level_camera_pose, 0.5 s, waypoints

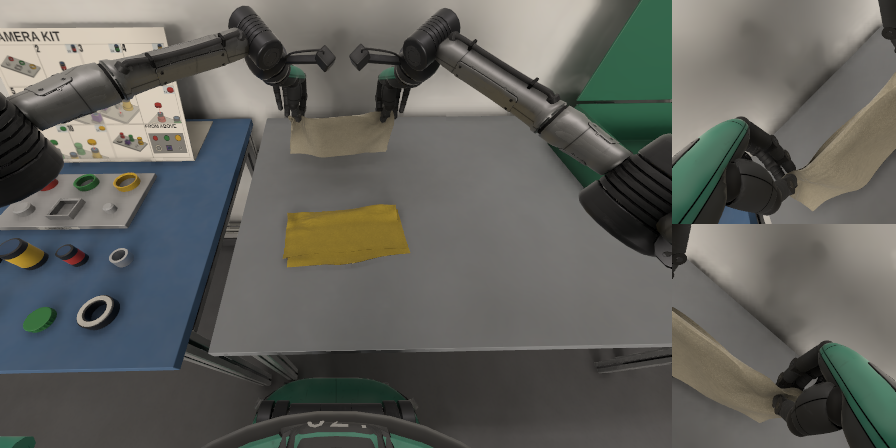R 111 333 550, 0 100 5, -12 -5 99, 0, tips 17 46 121, 22 59 125, 4 58 124, -13 54 122, -27 56 109. L -89 333 558, -2 100 6, -17 6 -98, 0, tips 17 -42 122, 21 -57 125, 4 -56 124, -13 -52 122, -28 -54 109. Base. Head 0 46. Camera 472, 0 81 59, 100 0 0
R528583388500600505488495599000t500500500i500500500m500500500r500500500l500500500 L478583389498600506483506402000t500500500i500500500m500500500r500500500l500500500 B500500500 E500500

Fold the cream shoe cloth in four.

Rt501518491i499485495m500495497 Lt500492497i500507498m500502499r500499500 E500499
